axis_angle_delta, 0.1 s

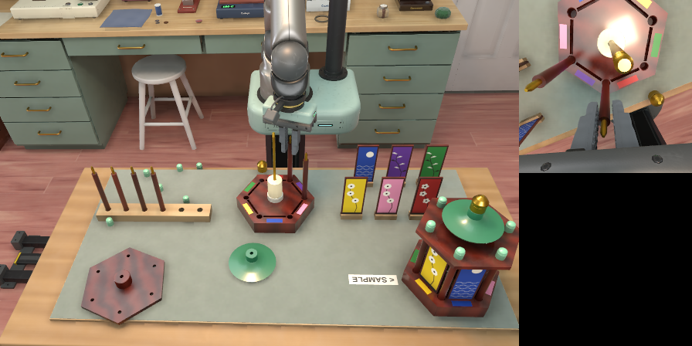R 370 13 150, 0 1 -100, -34 -94 -1, 15. Camera 1188 8 820, -74 -6 -67, -5 100 -4

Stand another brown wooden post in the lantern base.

position: 0.0 0.0 0.6
